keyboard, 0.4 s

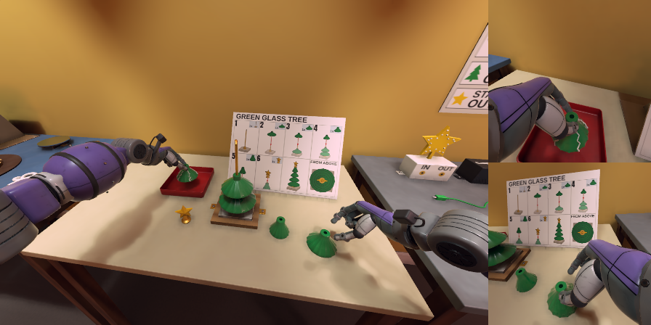R 241 391 314, -59 79 17, 27 0 96, 22, tips 15 21 124, 15 73 125, 6 44 74, -10 40 66. L -230 377 588, 57 79 23, 37 0 -93, 8, tips 16 -33 124, 16 -66 125, 6 -45 63, -10 -43 56. Base. Head 8 32. Camera 473, 0 52 85, 100 0 0

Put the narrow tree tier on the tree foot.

R> a13 f26 w5 x6 thumb 0 1 1 index 0 -3 0 middle 0 0 2 ring 0 1 0 L> d1 f30 x8
